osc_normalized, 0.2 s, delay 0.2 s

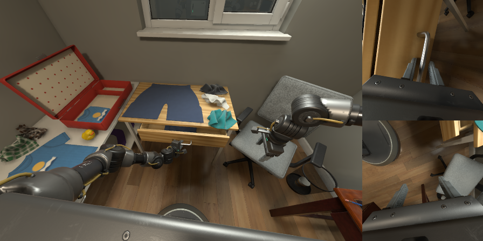R 453 -346 298, 5 0 -100, 99 -11 5, 80. L 593 62 45, 77 -33 -55, -59 0 -81, 31. Base. Head 7 49. Camera 128 9 844, 66 8 -75, 12 -99 0

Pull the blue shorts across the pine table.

[0.000, 0.000, 0.000, 0.000, 0.000, 0.000, -0.45, -0.014, 0.005, 0.008, -0.008, 0.002, 0.004, 0.39, 0.000, 0.000, 0.000, 0.000, 0.000]
